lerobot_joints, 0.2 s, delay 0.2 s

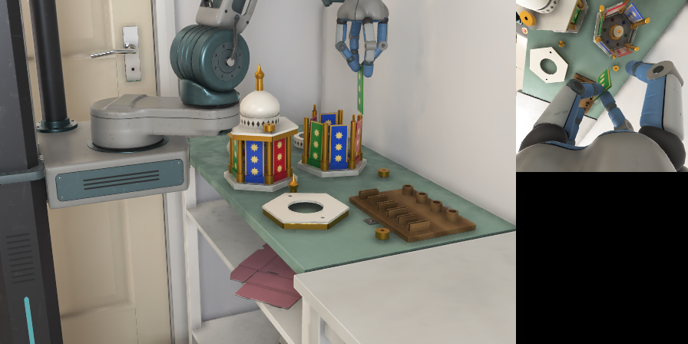R joints 29 -46 18 86 1 76 33, 591 37 1034, 0 0 -100, 96 -28 0, 0, tips 0 -10 157, 64 0 158, 0 8 156, -64 0 157. Torso joints 583. Base. Camera -173 -1286 1304, 34 88 -33, 93 -37 -1
{"j1.pos": 28.8, "j2.pos": -46.1, "j3.pos": 18.3, "j4.pos": 86.2, "j5.pos": 1.2, "j6.pos": 75.5, "j7.pos": 32.6, "grip.pos": 0, "thumb_x.pos": 0.0, "thumb_y.pos": -10.2, "thumb_z.pos": 157.1, "index_x.pos": 64.2, "index_y.pos": 0.0, "index_z.pos": 157.6, "middle_x.pos": 0.0, "middle_y.pos": 7.7, "middle_z.pos": 156.3, "ring_x.pos": -63.8, "ring_y.pos": 0.0, "ring_z.pos": 157.5, "t1.pos": 582.8, "forward.pos": 0.0, "left.pos": 0.0, "turn_left.pos": 0.0}

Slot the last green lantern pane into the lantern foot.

{"j1.pos": 21.6, "j2.pos": -44.3, "j3.pos": 23.9, "j4.pos": 75.8, "j5.pos": 1.9, "j6.pos": 80.4, "j7.pos": 20.1, "grip.pos": 0, "thumb_x.pos": 0.0, "thumb_y.pos": -5.3, "thumb_z.pos": 154.7, "index_x.pos": 64.5, "index_y.pos": 0.0, "index_z.pos": 157.6, "middle_x.pos": 0.0, "middle_y.pos": 2.3, "middle_z.pos": 153.0, "ring_x.pos": -63.3, "ring_y.pos": 0.0, "ring_z.pos": 157.5, "t1.pos": 582.8, "forward.pos": 0.1, "left.pos": 0.0, "turn_left.pos": 0.0}
